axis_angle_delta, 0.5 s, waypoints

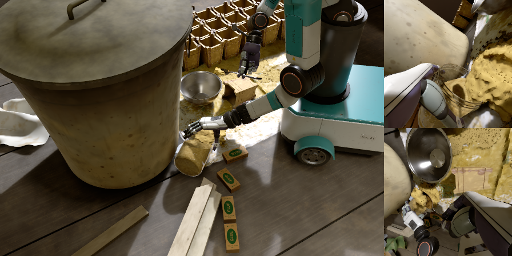R 302 -43 204, 6 99 -14, 9 -14 -99, 0, tips 16 41 121, 24 53 121, 7 55 122, -8 29 64, -17 31 56. L 420 207 64, 36 38 -85, -93 12 -34, 93, tips 13 11 120, 21 -115 113, 4 -106 122, -13 -104 119, -28 -97 101. Camera 182 1193 1204, 18 -67 -72, -98 -22 -4

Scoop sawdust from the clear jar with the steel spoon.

right position: 0.0 0.0 0.0; thumb: 0.1 1.2 -0.5; index: -0.2 -0.7 -0.2; middle: -0.1 -0.4 -0.2; ring: 0.0 0.0 -0.1; little: 0.0 0.0 0.1
left position: 0.0 0.0 0.0; rotation: 0.52 -0.09 -0.85 0.1; gripper: 9.1; thumb: -0.1 -0.4 0.0; index: 0.1 0.1 0.1; middle: 0.0 0.8 0.1; ring: 0.0 0.0 0.0; little: 0.0 0.0 0.0
